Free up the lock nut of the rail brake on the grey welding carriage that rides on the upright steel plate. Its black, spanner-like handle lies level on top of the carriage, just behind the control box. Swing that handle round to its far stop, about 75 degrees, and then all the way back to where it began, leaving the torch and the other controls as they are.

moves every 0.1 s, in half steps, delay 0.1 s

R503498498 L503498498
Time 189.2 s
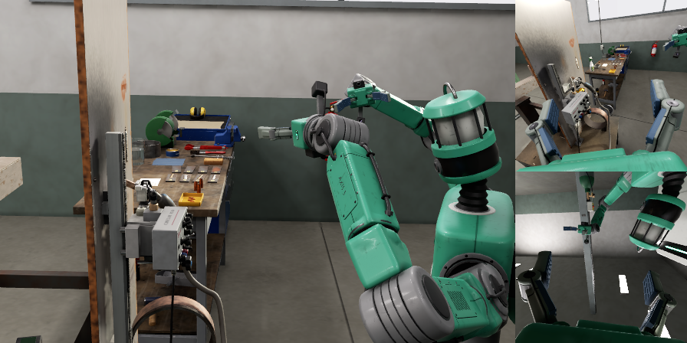C514 R571549659487507401596476486116e651585730 L519549560465507593592487536116e554593441

B500500503
R503496501 B500500511
L503496501 B501500521
L502496499 B501500531
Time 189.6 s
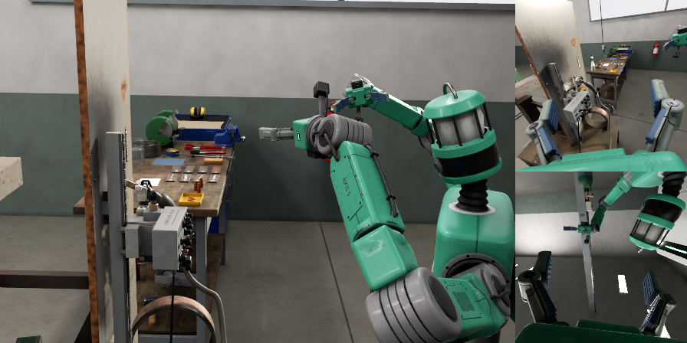C514 R570549658490507401596476488116e649585730 L519549557463507593592487538116e556593440

B501500541
R502498496 B501500551
B501500559
B501501565
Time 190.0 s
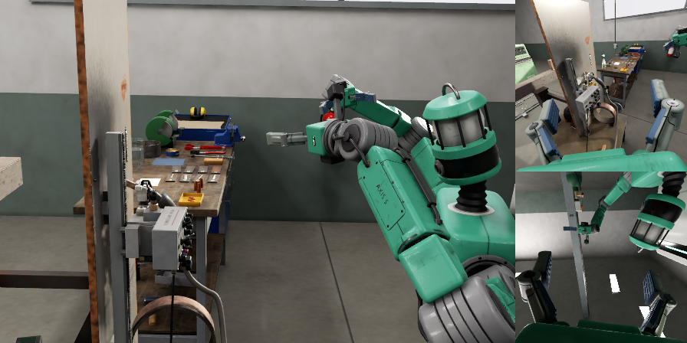C514 R559549649503507400597476501116e631585731 L522549543451507587586487550116e573593432

B502501571
B502500576
B502500578
B502500580
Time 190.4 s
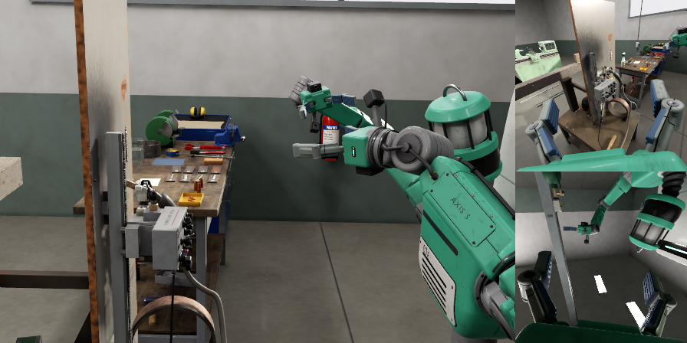C514 R544549630525507403594476522116e598585727 L532549519433507574573487567116e604593422

B502500580
B502500578
B502501575
B502501571
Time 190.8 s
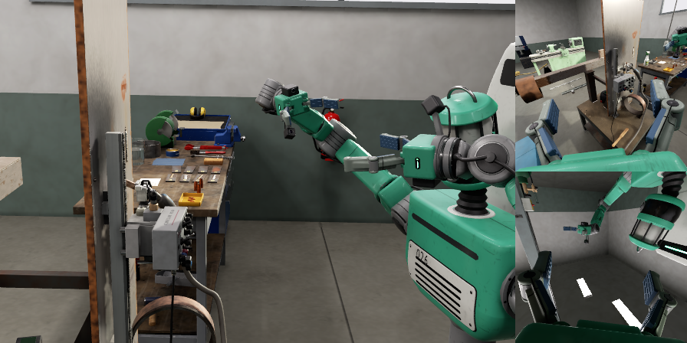C514 R534549608547507412586476544116e562585714 L548549497418507556555487582116e641593420

B501500564
B501500557
B501500549
B501500540
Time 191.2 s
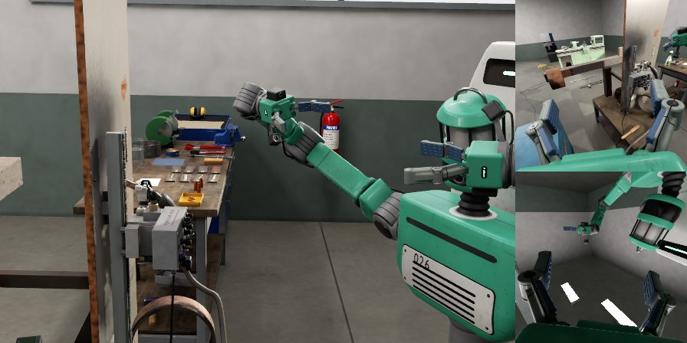C514 R529549589563507422577476560116e536585698 L564549482408507540539487591116e671593425

B501500530
B500500520
B500500509
hold
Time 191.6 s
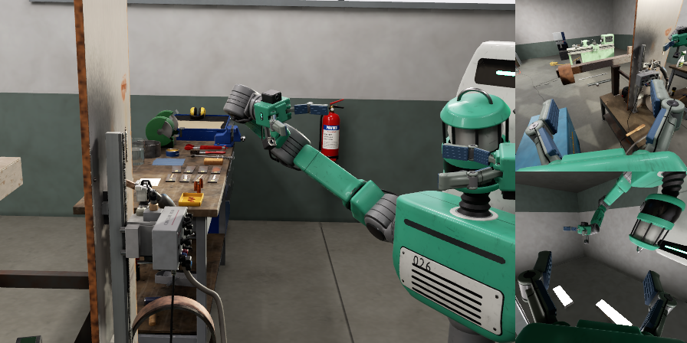C514 R528549580569507428571476566116e525585688 L572549477406507532531487594116e685593429

hold
hold
hold
hold
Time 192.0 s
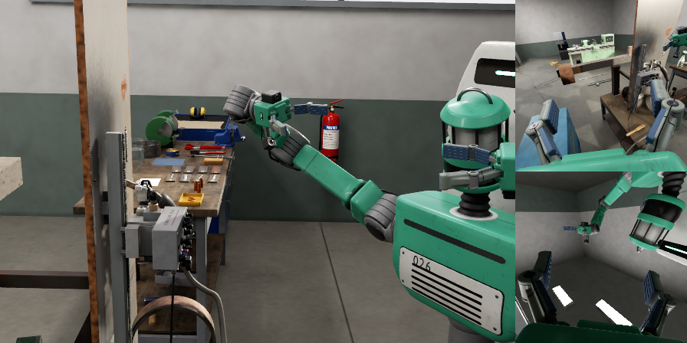C514 R528549581569507428572476565116e524585688 L572549477406507532531487594116e686593429

R482504512506502506495
R455512523514504510488
R431520534519506514500
R416526539524508518483
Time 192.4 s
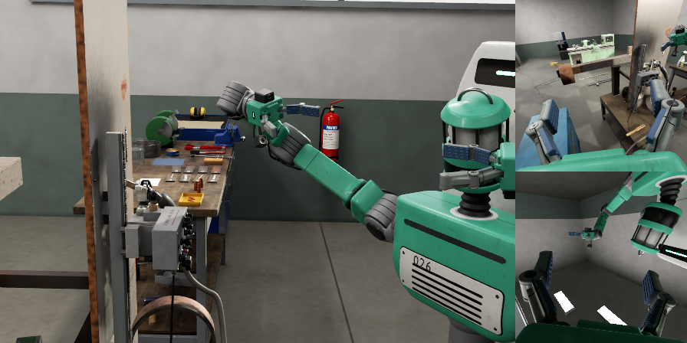C514 R522551584567515427574475562108e525584687 L572549477406507532531487594116e686593429

R410530541529508522500
R412530542530510523493
R416528539529510522500
R418528540529510522493
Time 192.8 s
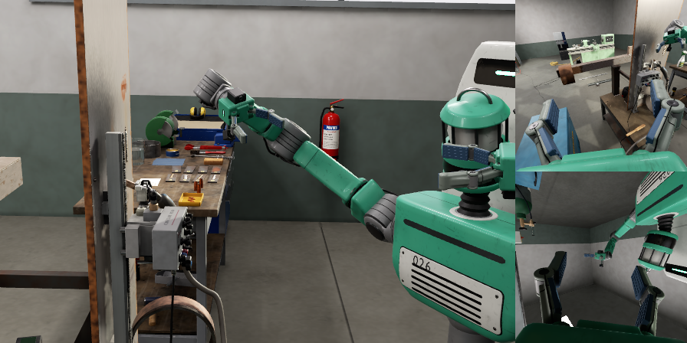C514 R502558593557539428582475552091e524580683 L571549477406507532531487594116e686593429

R420530539530508523500e487478456
R423528537532508522494
R427528534532510522500
R430528532530510523493
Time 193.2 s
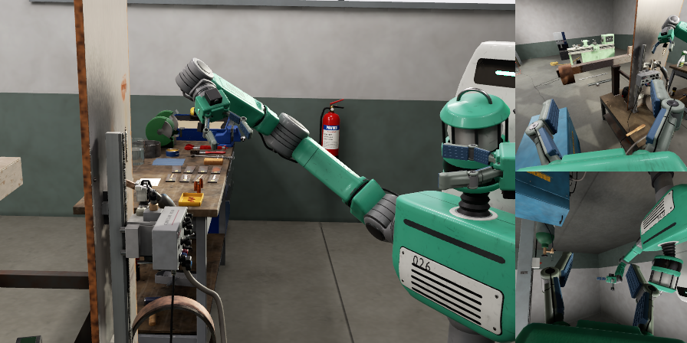C514 R484565601545562436589478541077e522575675 L571549477406507532531487594116e686593429

R435526532530508523500
R439526531529508522493
R441528530530510523500
R444528528530510523493
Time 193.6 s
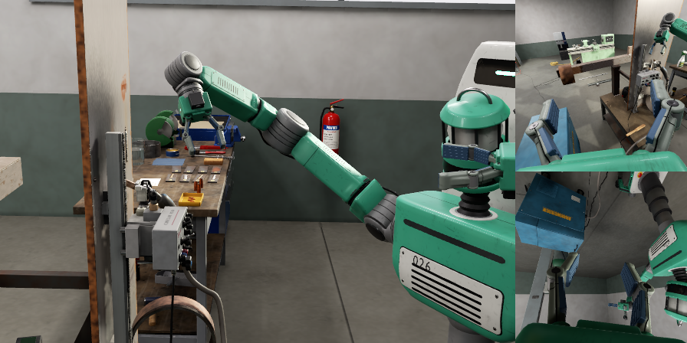C514 R469571608530580449594485531063e521570666 L572549477406507532531487594116e686593429

R448526527530508523500
R450526526530508523494
R453526524530510523500
R457524522530510523500e497498481
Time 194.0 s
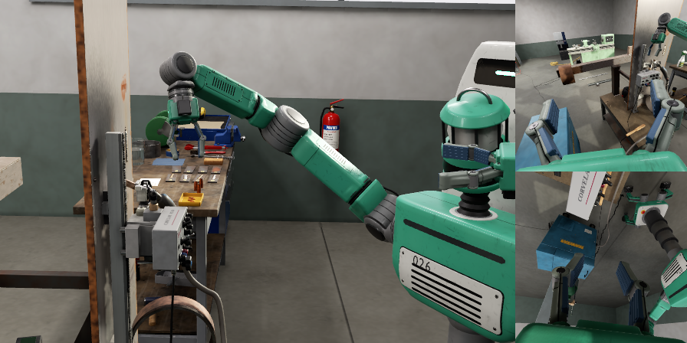C514 R457577614513593466597494522050e521567659 L572549477406507532531487594116e686593429

R461522521530508523500
R464524522529508522500
R468522521529510522500
R472522519529510522500
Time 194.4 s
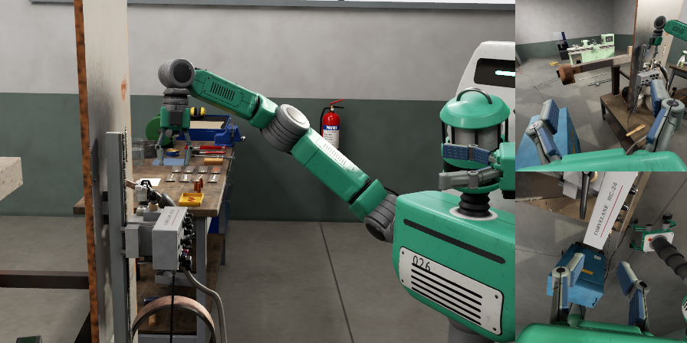C514 R449583619496599487599506515050e521566657 L572549477406507532531487594116e686593429

R476522518530508523500
R478520517528508524500
R481520515527510523500
R484520513526510521500
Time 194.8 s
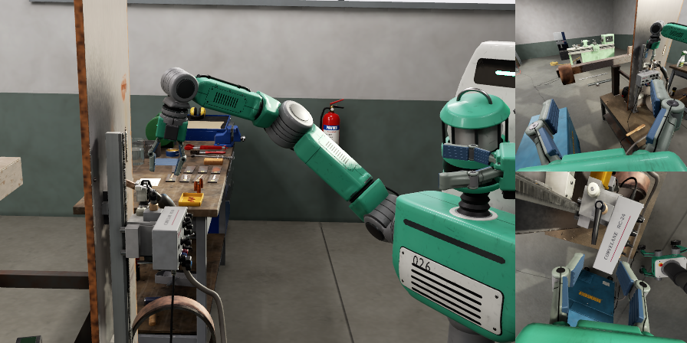C514 R443588623479597510597520511050e523564658 L572549477406507532531487594116e686593429

R491518511524508518500e501498497
R494512509519506514500
R499504506510502508500
hold
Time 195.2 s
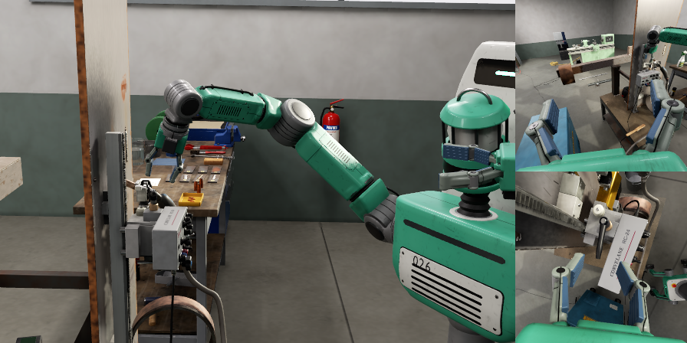C514 R440592624469591527595529510050e525563658 L572549477406507532531487594116e686593429

R504496502500500500500
hold
hold
hold
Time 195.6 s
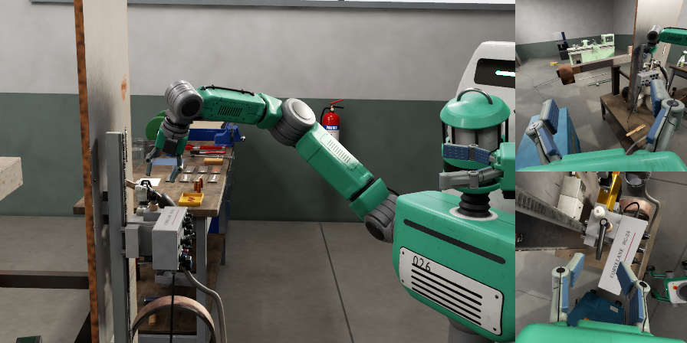C514 R440592624469591527595530510050e525562658 L572549477406507532531487594116e686593429

hold
R504496502
hold
R504496502
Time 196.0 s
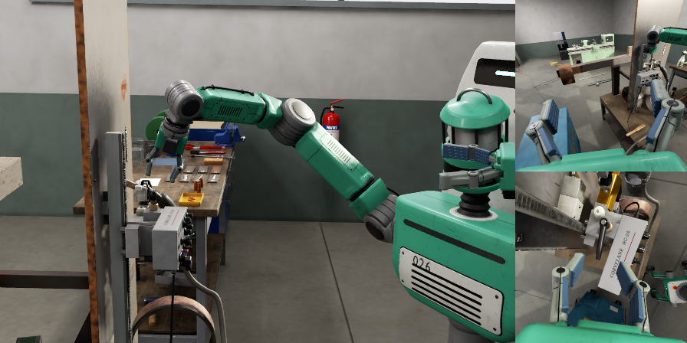C514 R440592624469591527595530510050e525562658 L572549477406507532531487594116e686593429

hold
hold
R491526511
R477556520
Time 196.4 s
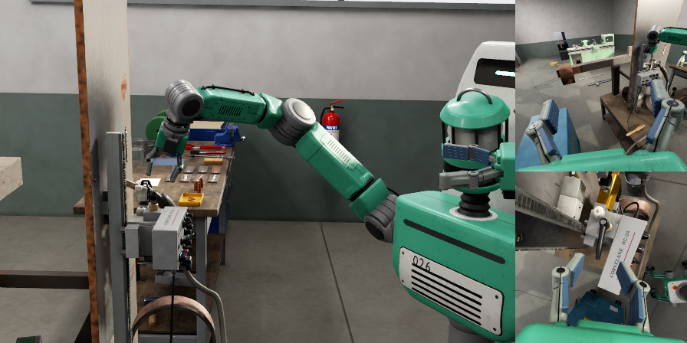C514 R440592625469591527595530510050e525562658 L572549477406507532531487594116e686593429

R473566525
R477556520
R487542516e485522510
R495526511
